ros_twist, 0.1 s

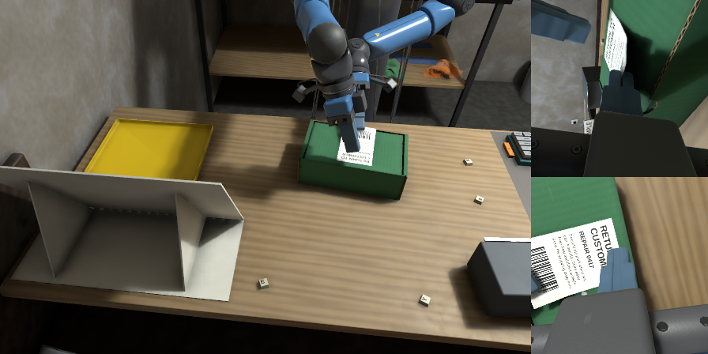R 598 -14 119, 18 36 -91, 98 -10 16, 0. L 493 -5 94, 93 15 -34, -34 2 -94, 0. Base. Camera 1292 -43 683, -69 -16 -70, -22 97 0

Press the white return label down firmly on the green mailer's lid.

right_twist: {linear: {x: 0.006, y: 0.039, z: -0.068}, angular: {x: 0.00, y: 0.00, z: 0.00}}
right_gripper: {position: 0.000}
left_twist: {linear: {x: 0.000, y: 0.000, z: 0.000}, angular: {x: 0.00, y: 0.00, z: 0.00}}
left_gripper: {position: 0.000}
cmd_vel: {linear: {x: 0.000, y: 0.000}, angular: {z: 0.00}}
